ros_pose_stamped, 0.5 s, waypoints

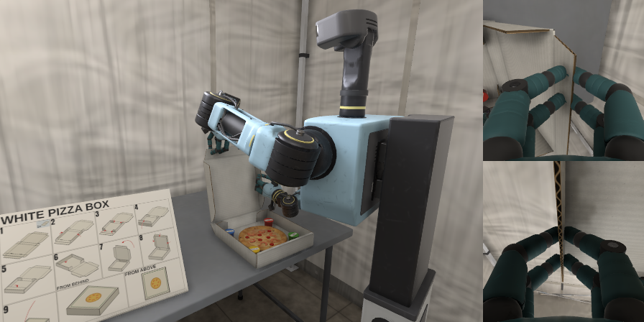R 533 -230 179, 93 -30 22, 31 95 -3, 0, tips 19 -6 130, 19 6 130, -19 5 130, -19 -8 129. L 627 -52 321, 46 -9 -88, 87 -17 47, 0, tips 18 11 129, 19 -4 129, -19 -5 129, -19 9 130. Base. Camera -233 710 548, 67 -71 -23, -73 -68 1
right_pose: {position: {x: 0.5329, y: -0.2301, z: 0.1793}, orientation: {x: 0.088, y: 0.617, z: -0.130, w: 0.771}}
right_gripper: {position: 0.0000}
right_thumb: {thumb_x: 0.0185, thumb_y: -0.0063, thumb_z: 0.1302}
right_index: {index_x: 0.0186, index_y: 0.0055, index_z: 0.1299}
right_middle: {middle_x: -0.0186, middle_y: 0.0045, middle_z: 0.1297}
right_ring: {ring_x: -0.0186, ring_y: -0.0076, ring_z: 0.1292}
left_pose: {position: {x: 0.6274, y: -0.0523, z: 0.3215}, orientation: {x: 0.749, y: 0.617, z: 0.154, w: 0.187}}
left_gripper: {position: 0.0000}
left_thumb: {thumb_x: 0.0181, thumb_y: 0.0106, thumb_z: 0.1289}
left_index: {index_x: 0.0186, index_y: -0.0041, index_z: 0.1294}
left_middle: {middle_x: -0.0186, middle_y: -0.0047, middle_z: 0.1292}
left_ring: {ring_x: -0.0186, ring_y: 0.0092, ring_z: 0.1299}
base: {forward: 0.0000, left: 0.0000, turn_left: 0.000}

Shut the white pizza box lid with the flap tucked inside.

right_pose: {position: {x: 0.5326, y: -0.2300, z: 0.1792}, orientation: {x: 0.088, y: 0.615, z: -0.130, w: 0.772}}
right_gripper: {position: 0.0001}
right_thumb: {thumb_x: 0.0195, thumb_y: 0.0227, thumb_z: 0.1102}
right_index: {index_x: 0.0176, index_y: -0.0335, index_z: 0.0949}
right_middle: {middle_x: -0.0186, middle_y: -0.0327, middle_z: 0.0963}
right_ring: {ring_x: -0.0196, ring_y: 0.0294, ring_z: 0.1002}
left_pose: {position: {x: 0.6125, y: -0.0479, z: 0.3181}, orientation: {x: 0.688, y: 0.566, z: 0.292, w: 0.348}}
left_thumb: {thumb_x: 0.0182, thumb_y: -0.0141, thumb_z: 0.1130}
left_index: {index_x: 0.0186, index_y: 0.0329, index_z: 0.0954}
left_middle: {middle_x: -0.0186, middle_y: 0.0338, middle_z: 0.0953}
left_ring: {ring_x: -0.0186, ring_y: -0.0295, ring_z: 0.0980}
base: {forward: -0.0006, left: -0.0003, turn_left: 0.001}
